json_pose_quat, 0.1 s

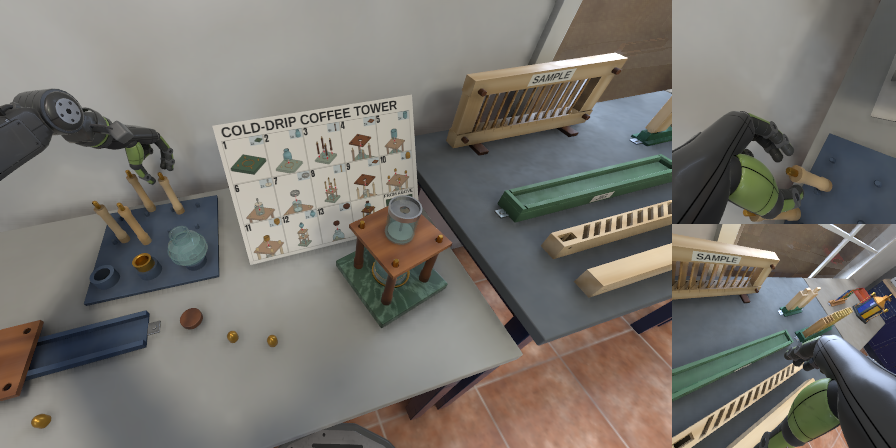R 521 -522 1091, -1 0 -100, 76 -64 0, 96, tips 15 -12 123, 21 106 124, 4 106 125, -13 107 122, -28 104 102. L 632 410 860, 1 0 -100, -96 29 -1, 35, tips 15 -22 125, 24 -71 125, 6 -72 125, -10 -41 66, -21 -39 60. Base. Camera 101 2 1301, 66 1 -75, 2 -100 0
{"right": {"position": [0.521, -0.522, 1.091], "rotation": [0.001, 0.907, 0.421, -0.004], "gripper": 0.096, "thumb": [0.015, -0.012, 0.123], "index": [0.021, 0.106, 0.124], "middle": [0.004, 0.106, 0.125], "ring": [-0.013, 0.107, 0.122], "little": [-0.028, 0.104, 0.102]}, "left": {"position": [0.632, 0.410, 0.860], "rotation": [0.002, -0.597, 0.802, -0.003], "gripper": 0.035, "thumb": [0.015, -0.022, 0.125], "index": [0.024, -0.071, 0.125], "middle": [0.006, -0.072, 0.125], "ring": [-0.010, -0.041, 0.066], "little": [-0.021, -0.039, 0.060]}, "base": [0.000, 0.000, 0.000]}

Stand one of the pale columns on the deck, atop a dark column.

{"left": {"position": [0.632, 0.410, 0.847], "gripper": 0.031, "thumb": [0.015, -0.023, 0.124], "index": [0.024, -0.070, 0.125], "middle": [0.006, -0.069, 0.125], "ring": [-0.010, -0.041, 0.065], "little": [-0.021, -0.039, 0.059]}}
